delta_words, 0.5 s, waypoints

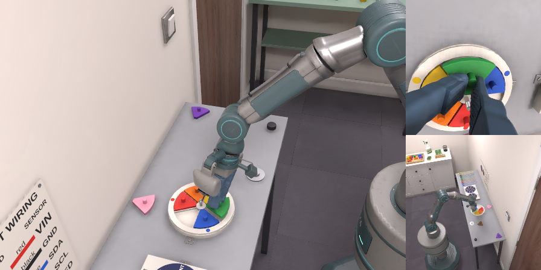R -6 856 713, -22 96 -17, -51 -26 -82, 10. Camera 910, -3 65 76, 100 4 0

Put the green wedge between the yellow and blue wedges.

R left 5 down 12 away 1 ccw 1 close 10
